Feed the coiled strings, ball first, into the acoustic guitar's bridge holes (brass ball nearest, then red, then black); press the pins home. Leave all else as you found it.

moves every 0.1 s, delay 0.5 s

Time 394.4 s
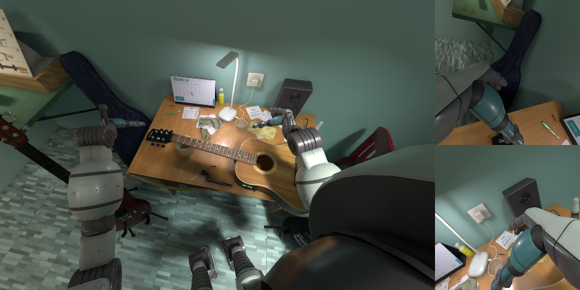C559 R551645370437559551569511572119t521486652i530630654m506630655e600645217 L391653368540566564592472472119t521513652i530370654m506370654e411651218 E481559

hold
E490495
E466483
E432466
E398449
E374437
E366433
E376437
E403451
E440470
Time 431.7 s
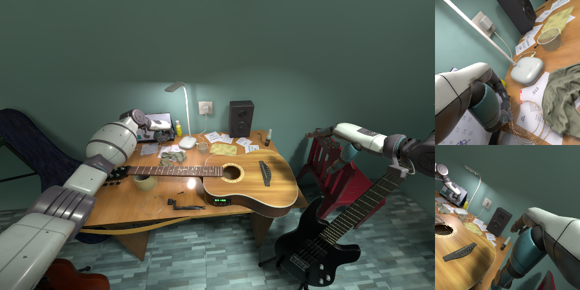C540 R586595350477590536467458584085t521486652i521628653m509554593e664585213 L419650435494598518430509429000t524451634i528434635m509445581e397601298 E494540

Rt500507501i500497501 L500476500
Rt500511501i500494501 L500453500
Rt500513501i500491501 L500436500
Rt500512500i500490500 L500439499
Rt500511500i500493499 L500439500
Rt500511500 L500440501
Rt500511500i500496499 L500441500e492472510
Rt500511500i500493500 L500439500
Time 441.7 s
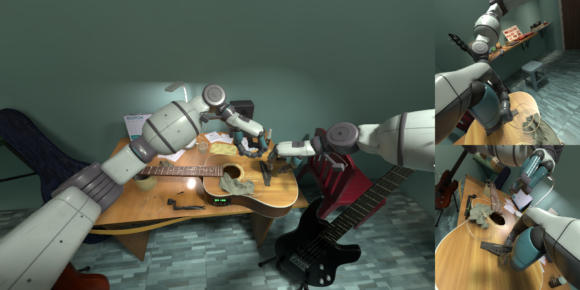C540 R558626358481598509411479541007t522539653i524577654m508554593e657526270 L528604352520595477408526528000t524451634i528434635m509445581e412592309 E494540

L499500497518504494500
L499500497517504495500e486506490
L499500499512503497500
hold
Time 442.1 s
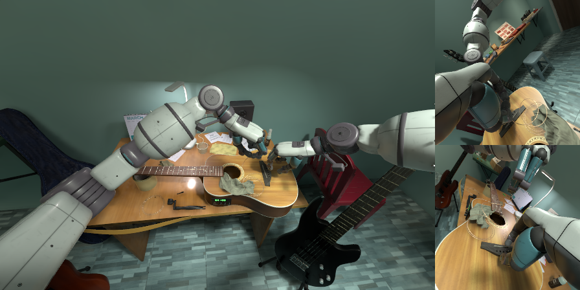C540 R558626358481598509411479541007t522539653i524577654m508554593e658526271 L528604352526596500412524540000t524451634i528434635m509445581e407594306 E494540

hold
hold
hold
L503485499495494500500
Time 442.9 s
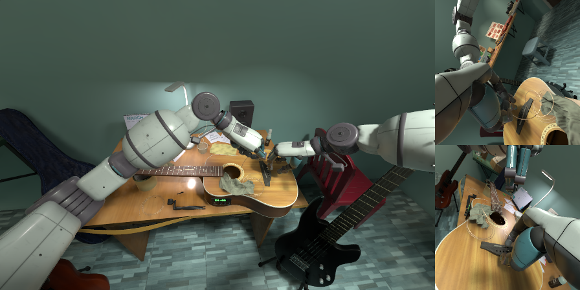C540 R558626358481598509411479541007t522539653i524577654m508554593e657526271 L528604352535590526417517553000t524451634i528434635m509445581e401598301 E494540

L508461500488484500500
L508462500488484500500e504476512
L509461500488484500500
L508462500488484500500
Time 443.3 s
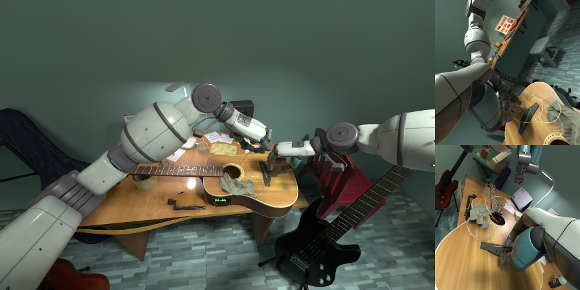C540 R558626358481598509411479541007t522539653i524577654m508554593e658526271 L530594352531593521410522538000t524451634i528434635m509445581e402594304 E494540

L508464499488485499500
L505477499493491499500
L502491500
L500500501500499500500
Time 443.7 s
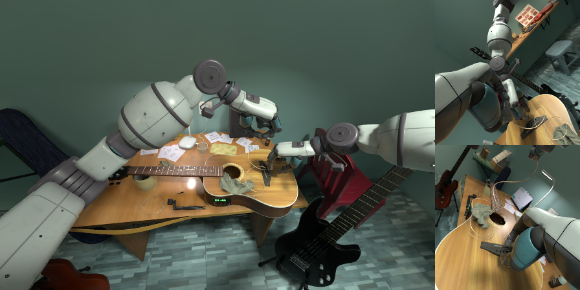C540 R558626358481598509411479541007t522539653i524577654m508554593e658526271 L533581351528595513405525516000t524451634i528434635m509445581e405585309 E494540

hold
L500500500500500500500
hold
hold
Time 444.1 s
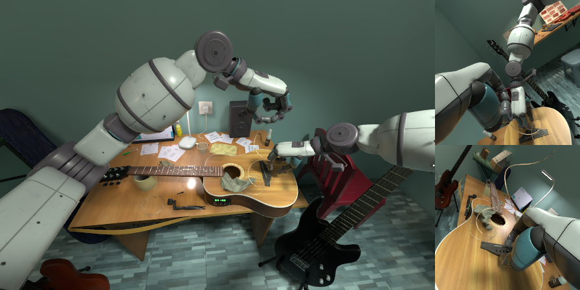C540 R558627358481598509411479541007t522539653i524577654m508554593e657526271 L537565351526597503404526491000t524451634i528434635m509445581e407577314 E494540

hold
hold
hold
hold
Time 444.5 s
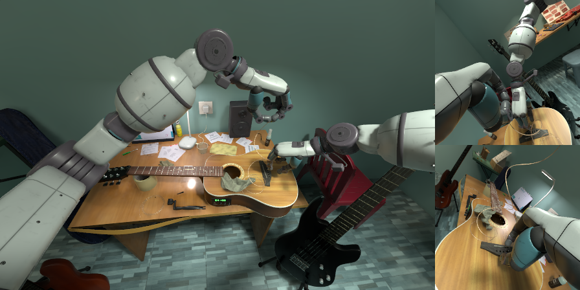C540 R558626358481598509411479541007t522539653i524577654m508554593e658526271 L537565351526597503404526490000t524451634i528434635m509445581e408576313 E494540

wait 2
R511491486498500502500t500496500i499504500 L502501510500498500500
R522481472495501504500t500493500i499507500 L504503520500496500500
R526476462494503506500t500490500i499510500 L507504525500495500500
R521477459494503506500t500492500i499508500 L509503524500495500500
R512480456493502505500 L507503525500495500500
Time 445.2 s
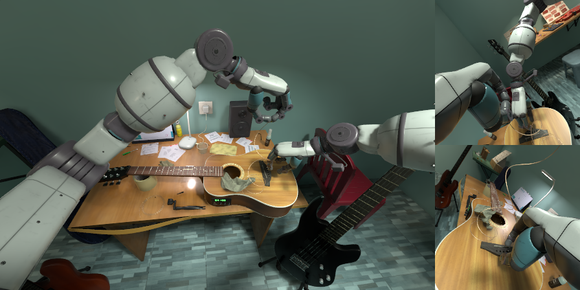C540 R558626358481598509411479541007t522539653i524577654m508554593e658526271 L537565351526597503404526490000t524451634i528434635m509445581e408576314 E494540

R504482454493502505500 L505504526501495500500
R496485453493502505500 L505504527501495500500
R492488454493502505500 L506504526501495500500
R485491460494501504500e500529468 L507503525500495500500e509492505
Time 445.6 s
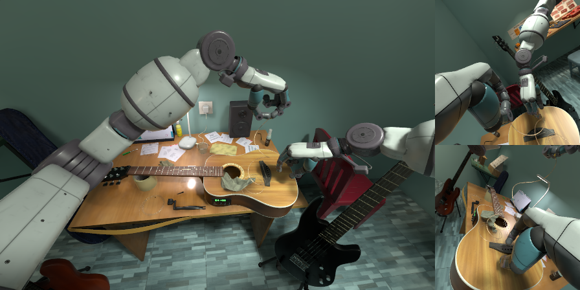C540 R565620347475597504413476544018t521531653i523585655m508555593e664530257 L538567359526597504405526485000t524451634i528434635m509445581e410576314 E494540

R477495467495501504500 L506504524500495500500e508493504
R467500477 L503502517
R460504484 L500502507501498500500
R455507491
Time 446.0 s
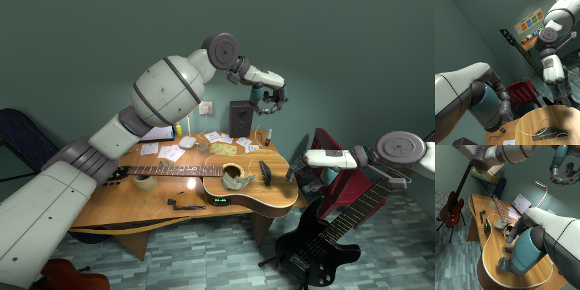C540 R565613328469595497417474549023t521528653i522588655m508555593e671550232 L541568369525597505406526479000t524451634i528434635m509445581e414575316 E494540

R454508495500500500500
R457508501499503500500
R462508505499505499500e485453558
R472506508499508499500
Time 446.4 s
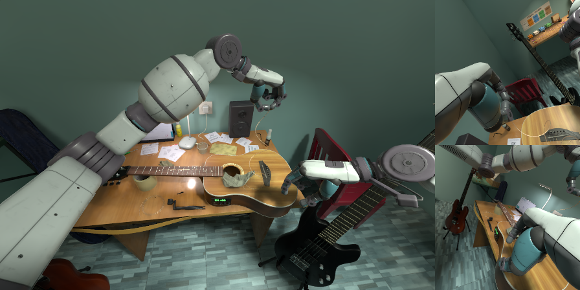C540 R555611316465593492418474551023t521528653i522588655m508555593e670557224 L543569377525597506407526474000t524451634i528434635m509445581e418573318 E494540

R480503507499509499500
R485501507499510499500
R486502508499511499500 L501499499
R485503513498514498500
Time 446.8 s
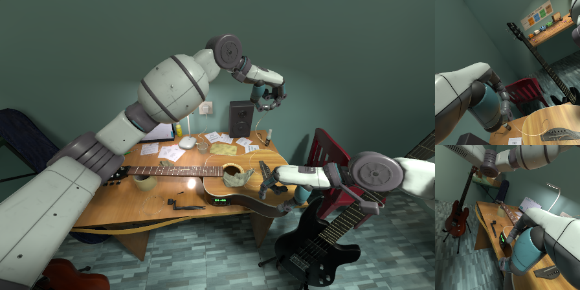C540 R538614315466593491419475554023t521528653i522588655m508555593e669539244 L543569377525597507407526474000t524451634i528434635m509445581e417573318 E494540

R484502518498516498500e492510524
R483502521498518497500
R482502522498519497500
R481502522498520497500
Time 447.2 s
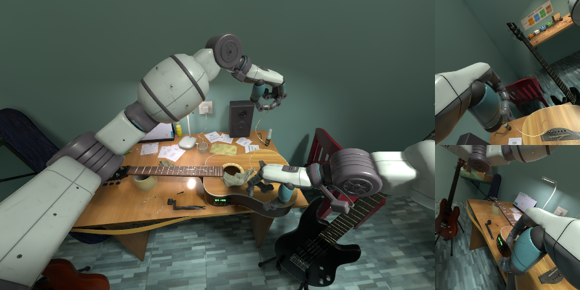C540 R530616318467594493426479564023t521528653i522588655m508555593e663527259 L543569377525597507407526474000t524451634i528434635m509445581e417573318 E494540

R481502522498520497500
R481502521498519497500
R481503521497519497500
R481503521497520496500
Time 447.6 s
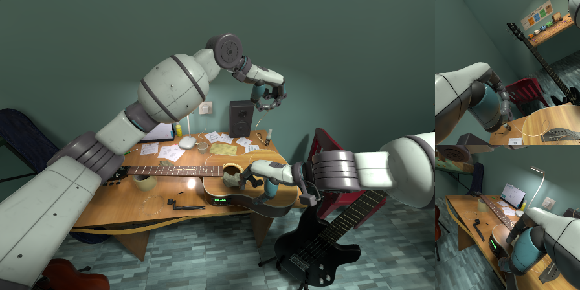C540 R524617323469595496439483577023t521528653i522588655m508555593e659531269 L543569377525597507407526474000t524451634i528434635m509445581e417573318 E494540

R482504522497519496500
R484506521498516496500
R488510520499512497500
R493514518e478499520
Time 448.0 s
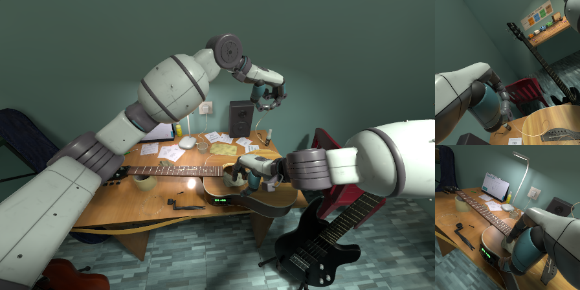C540 R516618333473596501464489592023t521528653i522588655m508555593e649531285 L543569377525597507407526474000t524451634i528434635m509445581e417573318 E494540

R497516516500502499500e485495513
R500510510e490494507
hold
hold
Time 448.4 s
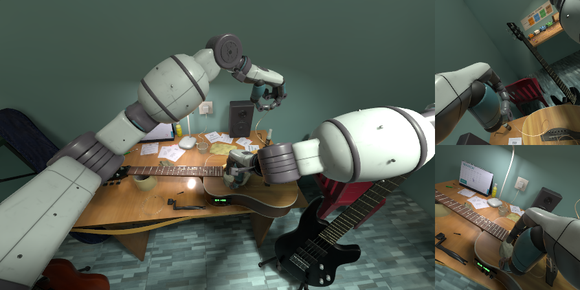C540 R509620342477597503486494599023t521528653i522588655m508555593e636530302 L543569377525597507407526473000t524451634i528434635m509445581e418573318 E494540

hold
hold
R500501500
R504506501t500501500
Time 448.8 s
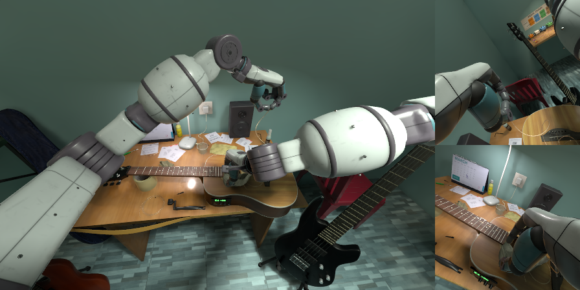C540 R508625347478598503490495599023t521528653i522588655m508555593e629529308 L543569377525597507407526474000t524451634i528434635m509445581e417573318 E494540

R507511502t500506499i500495499m500500499
R509513502t500501500i500499500m500499500
R508513501t500502500i500498500m500500499
R506512500t501508499i501492499m500500497
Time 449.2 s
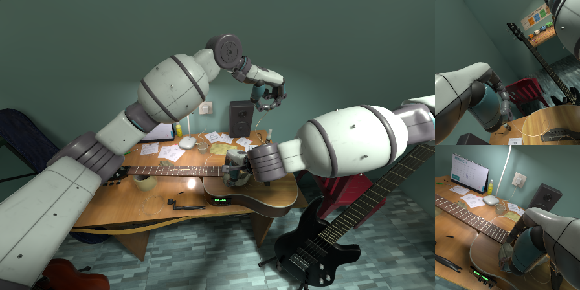C540 R508625347479598503490494599023t521528653i522588655m508555593e629529308 L543569377525597507407526474000t524451634i528434635m509445581e417573318 E494540

R503511500t500499500i500501500m500501500
R500509501t500505499i500495499m500500499e497501503
R499509500t499495501i499504501m500500502e494498505
R499506500
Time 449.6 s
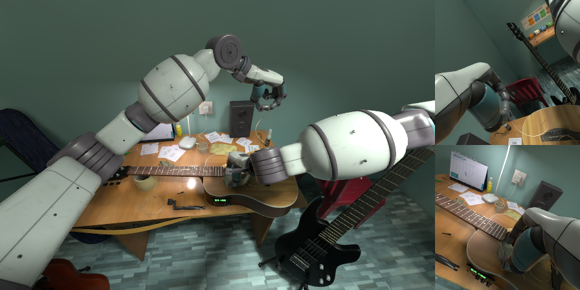C540 R511629348479598503490494599019t521531653i523586654m509554593e630531307 L543569377525597507407526474000t524451634i528434635m509445581e417573318 E494540

hold
Rm500500501
Rt500498500i500501500
R500500500
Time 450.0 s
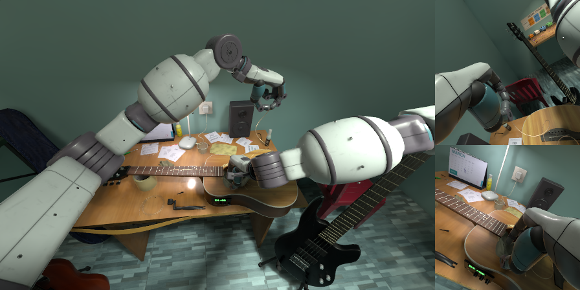C540 R512633348478598503490495599015t522534652i523583654m509554591e630533307 L543569377525597507407526474000t524451634i528434635m509445581e417573318 E494540

hold
hold
hold
R500502500t501499501
